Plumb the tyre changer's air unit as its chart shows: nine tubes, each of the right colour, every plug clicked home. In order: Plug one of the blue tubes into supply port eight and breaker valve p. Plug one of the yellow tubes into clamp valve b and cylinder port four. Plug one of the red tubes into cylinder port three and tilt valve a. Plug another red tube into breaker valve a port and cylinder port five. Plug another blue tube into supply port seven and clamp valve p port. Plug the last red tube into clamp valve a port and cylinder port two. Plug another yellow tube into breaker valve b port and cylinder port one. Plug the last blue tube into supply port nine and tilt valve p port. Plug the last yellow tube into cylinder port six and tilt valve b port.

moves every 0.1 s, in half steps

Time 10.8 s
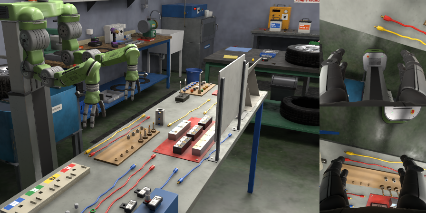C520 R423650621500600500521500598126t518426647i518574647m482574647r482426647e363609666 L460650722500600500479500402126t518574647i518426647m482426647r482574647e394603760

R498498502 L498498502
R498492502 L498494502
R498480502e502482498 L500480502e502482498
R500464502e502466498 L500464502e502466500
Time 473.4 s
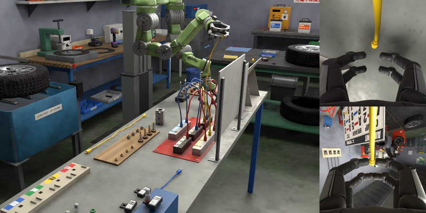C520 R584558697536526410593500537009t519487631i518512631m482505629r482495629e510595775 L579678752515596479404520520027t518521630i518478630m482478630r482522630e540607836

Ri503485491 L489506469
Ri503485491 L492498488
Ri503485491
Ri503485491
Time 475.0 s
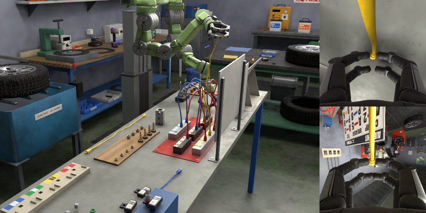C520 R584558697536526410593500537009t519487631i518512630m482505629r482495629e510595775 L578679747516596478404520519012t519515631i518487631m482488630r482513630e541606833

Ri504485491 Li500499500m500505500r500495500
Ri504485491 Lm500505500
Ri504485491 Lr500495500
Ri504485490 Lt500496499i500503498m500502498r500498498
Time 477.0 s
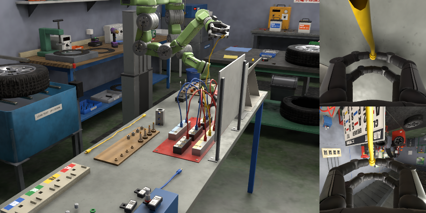C520 R584558697536526410593500537010t518487631i518512631m482505629r482495629e510595775 L578679747516596478404520519009t519513630i518488631m482496630r482506630e541606833

R506506499509510504500i504485490 L500480502i500518489r500484490
R513516495515518505500i504485490e548482486 L503466507498498502500t500489493i500519488m500517488r500483489
R520522492521524507500i504485490e562474481 L505456513498496502500i500519487
R525524491523528505500t500510494i504484490 L508450520498494502500t500488493i500520487m500518487r500482488
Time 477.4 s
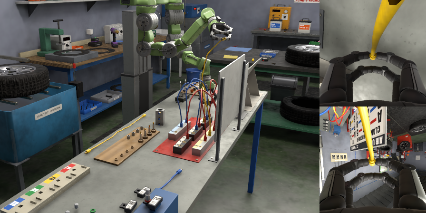C520 R586562695524536410597500526010t518487631i518512631m482505629r482495629e518591773 L578672748516596477404520518009t518513630i518488631m482496630r482506630e540605835

R523524491526530504500t500512493i504481487m500485490r500515489 L509452525500492502500t500487492i500521486m500519486r500481487e500498516
R518528492526530504500t500514491i504478485m500482487r500518487 L508456528499492504500t500486491i500523484m500521484r500479485
R516524491526528502500t501516490i504476482m500480485r500520484 L510454531497490503500t500484489i500526481m500524481r500476482
R517524489527528500500t501518488i503473479m500478482r500523481 L513456534497490503500t501482488i500528478m500526478r500474479
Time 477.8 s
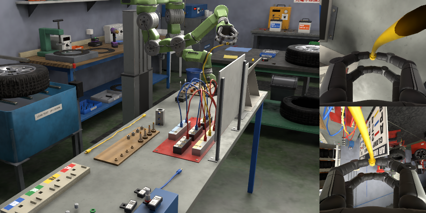C520 R591568693504553415600500504009t518487631i518512630m482505629r482495629e530580769 L581663754515596476402518511009t518512630i518488631m482496630r482506630e540604840

R519524490527528500500t501519486i503471476m500475479r500525478 L513458536497488503500t501481486i500530475m500528475r500473476
R519524490525528497500i503471476 L514460536497488503500m500528476r500473477
R519526490526528495500i503471476 L514462536497488503500i500530476
R518526492526528495500t499520486i503471477 L514462536497488503500
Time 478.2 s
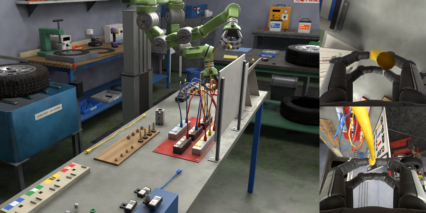C520 R595575690487569428598500482009t519487631i518512630m482505629r482495629e539567763 L584654761515596475401516502009t519512630i518488631m482496630r482506630e539603846

R516524493524528493500i503471477 L516464538497488503500
R513524497525528491500i503471476 L514464540495488503500
R513524499525528489500i503471476e531458464 L514464540495488503500e499498514
R512524501523528489500i503471476 L514464538497488503500
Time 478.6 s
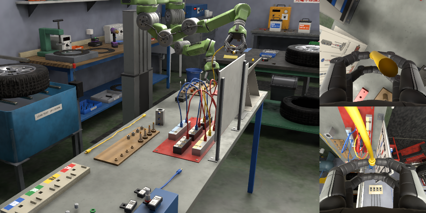C520 R598581689477581446592500461009t518487631i518512631m482505629r482495629e546554756 L587646769515595473401514493008t520512630i518488631m482496630r482506630e539602851

R512526503521528486500i503471476e524470466 L518464537498488502500e503498505
R509524506521528486500i503471476e518476467 L518464537496488501500e500492516
R506524510521528486500i503471476 L518466539495488503500
R506522512520530484500i503471476e506478473 L520464539495488503500t499483488i500527479m500525479r500475480e506496512
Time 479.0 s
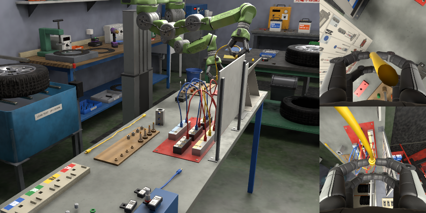C520 R600586690475589463584501445009t518487631i518512631m482505629r482495629e550547749 L591640775516594471402512485008t520512630i518488631m482496630r482506630e538601856

R502524517518530482500i503471476e501494476 L520470539497490503500t499487491i500522484m500521484r500480485e509508506
R502522519517530481500i503471476e496498481 L524468538497490503500t499490494i500518488m500517489r500484489e509506506
R501522523517530481500i503471476 L526468539497490503500t499488492i500521486m500519486r500481487
R498522528516530483500t501518488i503473479m500478483r500523482 L526472539498490502500t500489493i500518488m500517488r500484489
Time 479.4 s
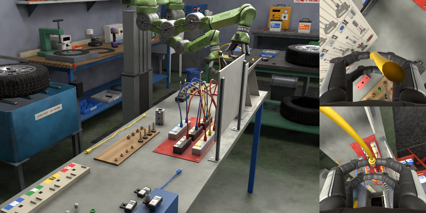C520 R602593694481597482567499426009t518487631i518512631m482505629r482495629e549546746 L597632784516594469403509476009t518513631i518488631m482496630r482506630e539602858

R495520532515530481500t501514491i504478484m500482487r500518487 L526472539498490502500t500491495i500516490m500514491r500486491
R492520535513530480500t500510494i504483489m500487492r500513492 L528474539497490503500
R491522541513532480500t500511493i504483488r500514491 L530474540497492503500
R490520547513532480500t500513491i504480486m500484489r500516488 L531476538496492501500
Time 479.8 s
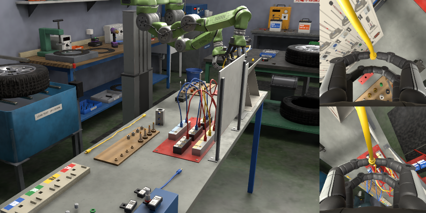C520 R602597701493600495548499412009t518487631i518512631m482505629r482495629e542549747 L603627792516593468405506469009t519513631i518488631m482496630r482506630e541599861

R486518552510532482500t500515490i504477483m500481486r500519485 L532478538498492502500
R485518558508532481500t500517489i504475481m500479484r500522483 L532478538498492502500
R484518562506532481500t500519487i503473478m500476481r500524480 L535478536498492502500
R484518562506534481500t500520485i503471476m500475479r500525478 L535480536498492502500
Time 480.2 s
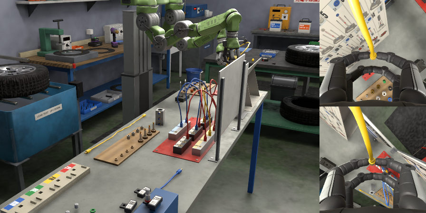C520 R600601711505600500529499404009t518487631i518512631m482505629r482495629e532559754 L609623799517593467407504464009t518513631i518488631m482496630r482506630e543597862

R484516562506534481500i503471476 L535480536498492502500
R484516562504532480500i503471476 L533480536495492503500
R484516562502532482500t501520486i503471476 L533480536495492503500
R488514553502528484500i503471476 L530482531498494502500
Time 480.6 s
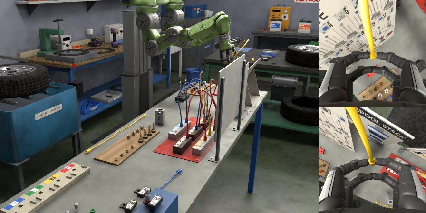C520 R597605724520598500504499400009t517487631i518512631m482505629r482495629e520568764 L617619806516592466409501459009t518513631i518488631m482496630r482506630e547594863

R491510541501520488500i503471476 L521486525498496500500
R493506523501512494500t500519486i503471477r500525479 L511492515
R496504509500504498500t499517487i503473479m500478482r500523481 L503496505
Rt499514490i504478484m500482487r500518486 L500498500
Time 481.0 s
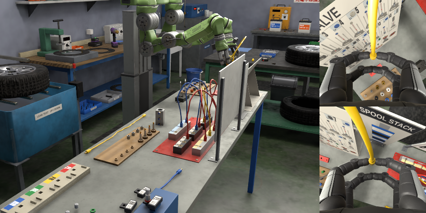C520 R596606732528596497491500400009t518487631i518512631m482505629r482495629e516576768 L621617811517592465410500457009t518513631i518488631m482496630r482506630e549592864

Rt500510493i504483489m500487492r500513491e521542488 Le523536489
Rt501509495i504484490m500489493r500512492 Le523536489
Ri504484490m500488493 Le523536489
Ri504485490 Le523536489
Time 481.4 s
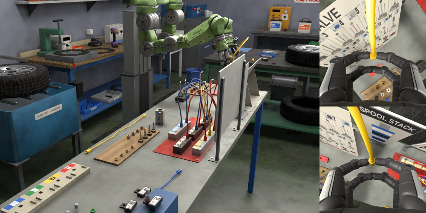C520 R596607731528596497491500400009t518487631i518512631m482505629r482495629e518582767 L622617810517592465410500457009t518513631i518488631m482496630r482506630e549592864

Ri504485490 Le523536489
Ri504485490
Ri504485490 B500499500
Ri504485490 B500495500
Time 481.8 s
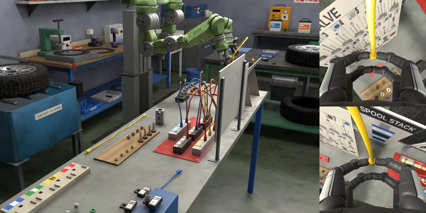C520 R596607732528596497491500400009t518487631i518512631m482505629r482495629e518582766 L621617810517592465410500457009t518513631i518488631m482496630r482506630e548592864

Ri504485490 B500489500
Ri504485490 B500481500
Ri504485490 B501474500
Ri504485490 B501467500
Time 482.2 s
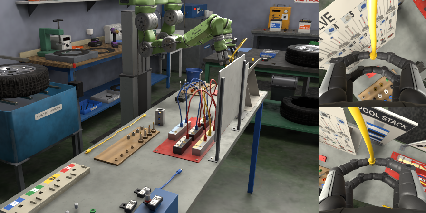C520 R593607726527596497491499400009t518487631i518512631m482505629r482495629e515582760 L619617805517592464410500457009t518513631i518488631m482496630r482506630e545592857

Ri504485490 B501461500
Ri504485490 B501456500
Ri504485490 B501451500
Ri504485490 B501446500
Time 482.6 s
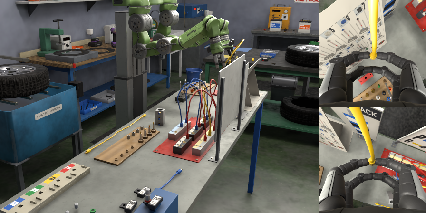C520 R585607708528596497491500400009t518487631i518512631m482505629r482495629e507582743 L610617787517592465410500457009t518513631i518488631m482496630r482506630e537592841

Ri504485490 B501442500
Ri504485490 B501439500
Ri504485490 B501437500
Ri504485490 B501435500
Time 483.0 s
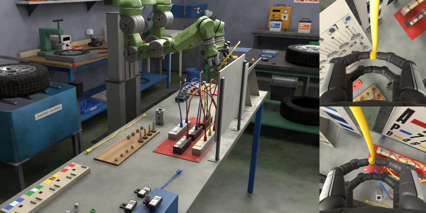C520 R574607685528596497491500400009t518487631i518512631m482505629r482495629e496582720 L599617764517592465410500457009t518513631i518488631m482496630r482506630e526592818

Ri504485490 B501434500
Ri504485490 B501434500
Ri504485490 B501435500
Ri504485490 B501436500
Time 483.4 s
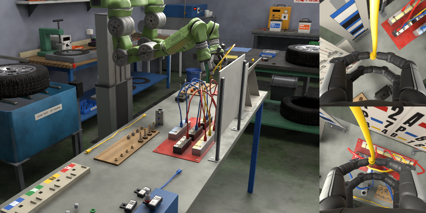C520 R561607660528596497491500400009t518487631i518512631m482505629r482495629e483582695 L587617739517592465410500457009t518513631i518488631m482496630r482506630e514592792

Rt500510494i504485490 B501439500
Ri504485490 B501442499
Ri504485490 B501446499
Ri504485490 B501450500
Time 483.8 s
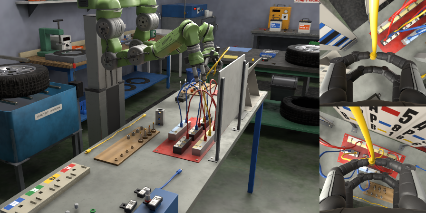C520 R550607637528596498491500400009t518487631i518512631m482505629r482495629e472582672 L575617716517592465410500457009t518513631i518488631m482496630r482506630e503592770

Ri504485490 B501455500
Ri504485490 B501461500
Ri504485490 B500468500
Ri504485490 B500474500
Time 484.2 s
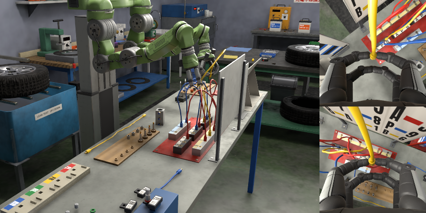C520 R542607621528596498491500400009t518487631i518512631m482505629r482495629e465582657 L568617700517592465410500457009t518513631i518488631m482496630r482506630e495592754

Ri504485490 B500481500
Ri504485490 B501488500
Ri504485490
Ri504485490
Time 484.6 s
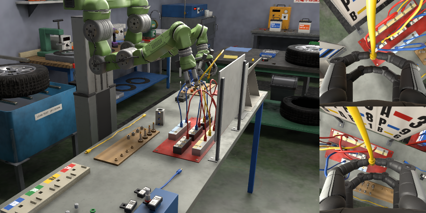C520 R540607616528596498491500400009t518487631i518512631m482505629r482495629e462582652 L565616695517592465410500457009t518513631i518488631m482496630r482506630e493592749

Ri504485490
Ri504485490
Ri504485490
Ri504485490
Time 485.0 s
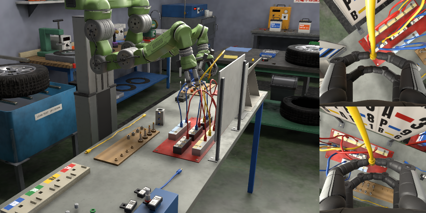C520 R540607617528596497491500400009t518487631i518512631m482505629r482495629e462582652 L566617696517592465410500457009t518513631i518488631m482496630r482506630e493592749

Ri504485490
R498498500i504485490
Ri504485490
Ri504485490
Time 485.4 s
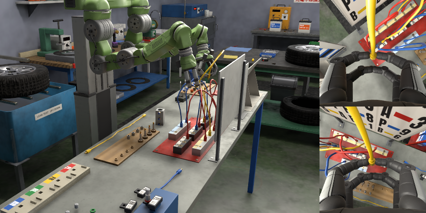C520 R540607617528596497491500400009t518487631i518512631m482505629r482495629e462582652 L566617695517592465410500457009t518513631i518488631m482496630r482506630e493592749

Ri504485490
Ri504485490
R491500504500498498500i504485490 L500498502
R478504507500496498500i504485490 L501498506502502500500
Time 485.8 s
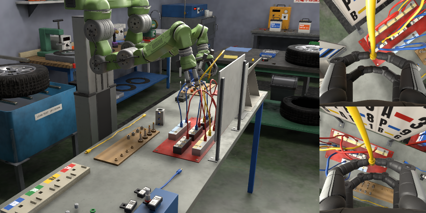C520 R540607617528596498492500400009t518487631i518512631m482505629r482495629e462582652 L566617696517592465410500457009t518513631i518488631m482496630r482506630e493592749

R462510514498492498500i503485490 L506498512504502501500
R448516521499488496500i503485490 L509496516504502501500
R441522528501486494500i503483489m500487492r500513491 L512496519505504503500
R441528528501484494500t500513492i503480486m500484489r500516488 L512500519505504503500
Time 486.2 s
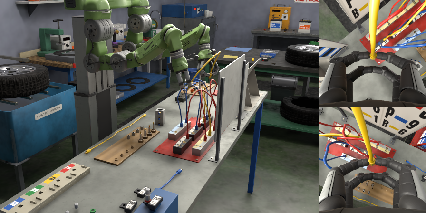C520 R530610621532595499499500400009t518487631i518512631m482505629r482495629e452587656 L568617699514594468409500459009t518513631i518488631m482496630r482506630e495591749

R445536527501484496500t500515490i503478484m500482487r500519486 L513504517506504501500
R449542526500486498500t501516488i503476481m500479484r500521483 L515508516508504502500
R456548523502488500500t501518487i503473479m500477482r500523481 L515508514508504502500
R465556521502488500500t501520486i503471476m500475479r500525478 L514510511506504501500
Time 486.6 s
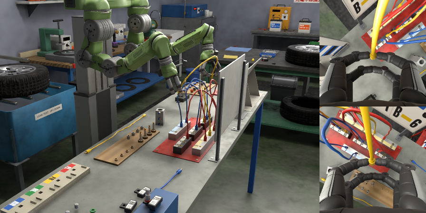C520 R520619626534594503510499400009t519487631i518512631m482505629r482495629e441596662 L571618702512595472407500462009t518513631i518488631m482496630r482506630e499589748

R473560519502490500500t500518487i503473478m500477481r500524480 L512512511506504501500
R482564516502492502500t500515490i503477484m500481487r500519486 L512514511506504501500
R491566514500494502500t499511493i503482488m500486491r500514490 L512516509506504501500
R497568514500494502500t499509494i503485490m500489493r500512492 L511516507506504501500
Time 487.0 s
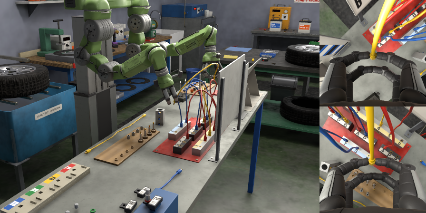C520 R516632630533594505516500401009t519487631i518512631m482505629r482495629e436603665 L574621704509597476406500465009t518513631i518488631m482496630r482506630e502589747

R504566511500496502500i503485490 L509518504506504501500
R508566510500498502500i503485490 L509518504506504501500
R515564507t500511493i503483489m500487491r500513491 L510518502506502501500
R523560505500502500500t500513492i503481487m500484489r500516489 L508518502504502501500
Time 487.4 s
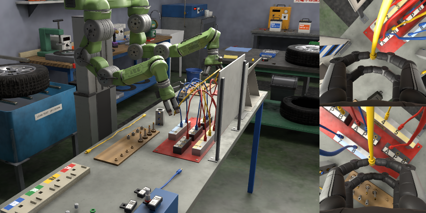C520 R518645632531595506518500402009t518486631i518512631m482505629r482495629e435609667 L576625705507598479405500467009t518513631i518488631m482496630r482506630e505589746

R536550504500506498500t501515490i503478484m500482486r500519486 L508518502504504501500
R548542505499512494500t501516489i503476481m500479484r500521483 L507520504504504501500
R555534502500514492500t501518488i503473479m500477482r500523481 L508520502504504501500
R559530503500516490500t500520485i503471476m500475479r500525478 L506518501504504501500
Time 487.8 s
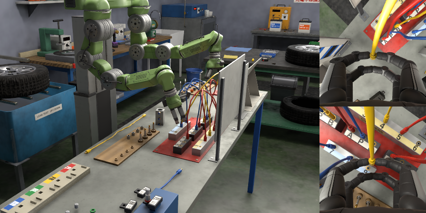C520 R528657632534594504511500401009t519487631i518512630m482505629r482495629e440612665 L579630705505598483405500470009t518513631i518488631m482496630r482506630e507590745

R561524503500516490500t500521485i500470477m500474479r500526478 L506518499504502501500
R560522505500516490500 L506520499504502501500
R554518504498516489500 L504518501504504501500
R542512503498514491500 L502512500
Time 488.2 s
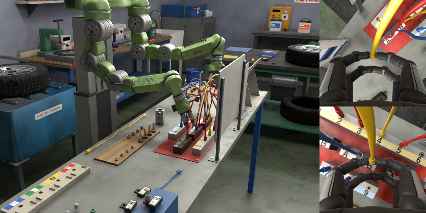C520 R541662633540592500500500400009t519487631i518512631m482505629r482495629e446613664 L581635705504599486404500472009t518513631i518488631m482496630r482506630e509591744

R526506502499508494500 L500506500
R510500502t499522484i500470476m500474478r500527477e511542496 Le512524494
Rt499519487i500474481m500477483r500523482e507544497 Le512522494
Ri500474482m500478484r500523483 Le510518494
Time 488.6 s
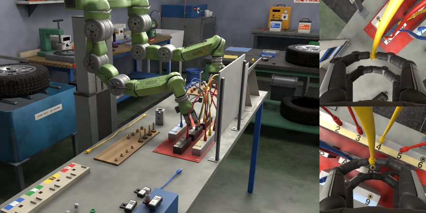C520 R545663633542591499497500400009t519487631i518512631m482505629r482495629e448619663 L581635705504599486404500473009t518513631i518488631m482496630r482506630e509593744

Rt500518488 L500500502
Rt500514491i500479487m500483489r500518488 Le509514496
Rt500512493i500483490m500486492r500514491
hold
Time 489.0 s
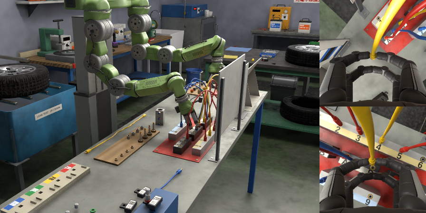C520 R545663633542591499497500400009t518487632i518512631m482505630r482495630e448619663 L581636705504599486404500473009t518513631i518488631m482496630r482506630e510594744

hold
Li499516489
Li499516489
R498502500 Li499516489
Li499516489
Li499516489
Li499516489
Li499516489
Li499516489
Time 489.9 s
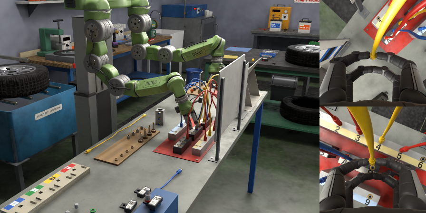C520 R545663633542591499497500400009t518487632i518512631m482505630r482495630e448619663 L581636705504599486404500473009t518513631i518488631m482496630r482506630e510594744

R490510500498502500500 Li499516489
R482520500 Li499516490
R484522500500502500500t500513492i500481489m500485491r500516490 Li499516490
R492512500t500512493i500483490m500486492r500514491 Li499516489
